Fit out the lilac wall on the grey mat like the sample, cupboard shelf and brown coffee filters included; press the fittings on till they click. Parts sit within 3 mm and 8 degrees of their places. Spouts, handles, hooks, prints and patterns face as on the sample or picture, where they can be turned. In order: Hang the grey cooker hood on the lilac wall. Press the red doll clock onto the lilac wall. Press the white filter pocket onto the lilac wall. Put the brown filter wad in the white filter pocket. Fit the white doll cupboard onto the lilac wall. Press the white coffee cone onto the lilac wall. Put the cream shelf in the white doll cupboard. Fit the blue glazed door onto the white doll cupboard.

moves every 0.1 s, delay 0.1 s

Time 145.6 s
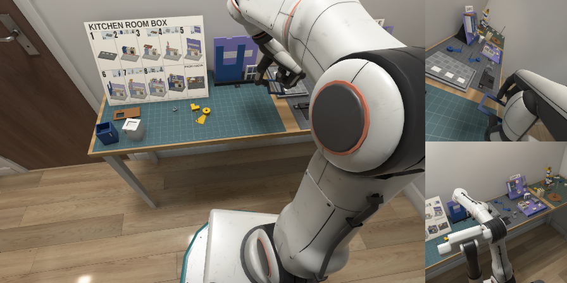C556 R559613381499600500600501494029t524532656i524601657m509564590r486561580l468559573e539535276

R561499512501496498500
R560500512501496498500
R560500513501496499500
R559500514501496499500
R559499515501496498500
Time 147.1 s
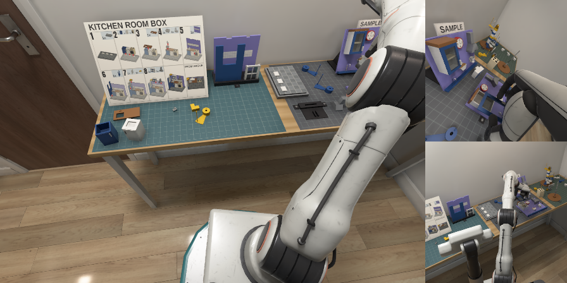C556 R655617407498600499599502513029t524532656i524601657m509564590r486561580l468559573e572558309

R518536506
R508532502
R502523501
R500514500
R498506499
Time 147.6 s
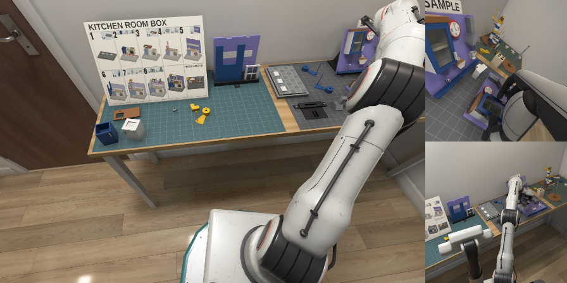C556 R662633409499600500599501514029t524532656i524601657m509564590r486561580l468559573e576561312

hold
hold
hold
R500499500
hold
R499500499501500500500
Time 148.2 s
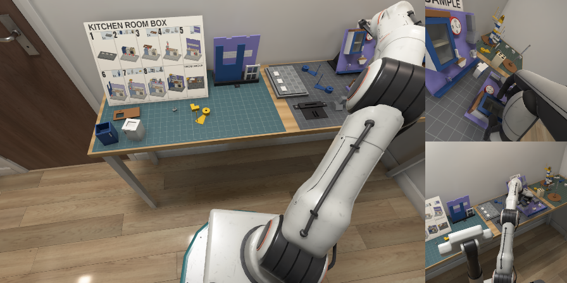C556 R662634409499600501599500514029t524532656i524601657m509564590r486561580l468559573e575561312

R499500499503500500500
R500501498505500500500
R500501498506500501500
R500501498506500501500
R500500499505500500500
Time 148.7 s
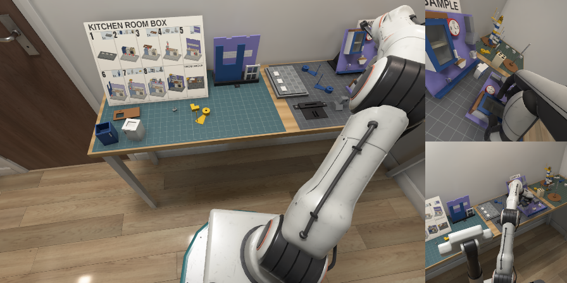C556 R662635409499600507599500514029t524532656i524601657m509564590r486561580l468559573e575559309

R499500499
hold
hold
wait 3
R498499499
hold
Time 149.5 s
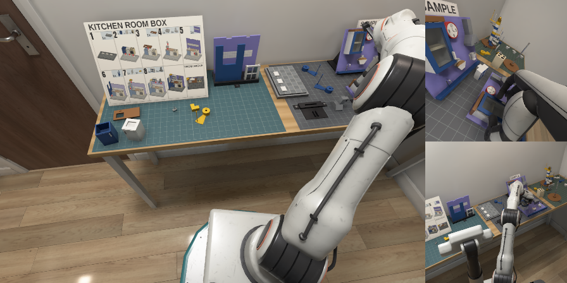C556 R662636410499599511599500514029t524532656i524601657m509564590r486561580l468559573e574557307

hold
hold
R500500500501500501500
R500501499502499501500
R500502499502499501500
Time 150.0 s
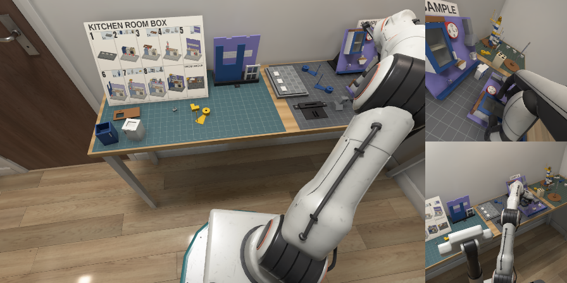C556 R662636410498599512599500514029t524532656i524601657m509564590r486561580l468559573e574557307

R499503499
R499504499
R499505499
R499504499
R499506499
